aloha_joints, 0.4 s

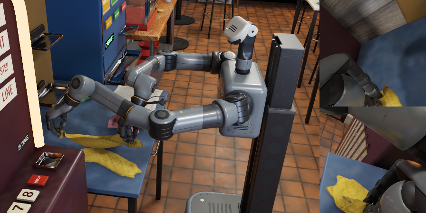R joints 92 16 -65 74 -103 62 -159, 476 256 865, 1 0 -100, 54 84 0, 0, tips 16 35 125, 24 51 125, 6 52 126, -13 48 121. L joints 76 45 -61 67 50 -78 63, 776 234 866, 1 2 -100, -91 -42 -1, 0, tips 16 -36 124, 24 -49 124, 6 -49 125, -13 -48 121. Torso joints 452. Base. Camera 279 1497 1705, 6 -87 -48, -100 -9 3
[1.329, 0.778, -1.058, 1.177, 0.871, -1.362, 1.098, 0.00, 0.016, -0.036, 0.124, 0.024, -0.049, 0.124, 0.006, -0.049, 0.125, -0.013, -0.048, 0.121, 1.610, 0.278, -1.142, 1.289, -1.801, 1.089, -2.777, 0.00, 0.016, 0.035, 0.125, 0.024, 0.051, 0.125, 0.006, 0.052, 0.126, -0.013, 0.048, 0.121, 0.452, 0.000, 0.000, 0.000]

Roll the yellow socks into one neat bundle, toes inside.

[1.270, 0.803, -1.056, 1.181, 0.852, -1.306, 1.090, 0.00, 0.022, -0.071, 0.106, 0.022, -0.028, 0.115, 0.006, -0.038, 0.119, -0.012, -0.048, 0.121, 1.596, 0.198, -1.178, 1.207, -1.832, 1.038, -2.780, 0.00, 0.021, 0.073, 0.107, 0.022, 0.028, 0.114, 0.006, 0.040, 0.119, -0.013, 0.047, 0.121, 0.452, 0.000, 0.000, 0.000]
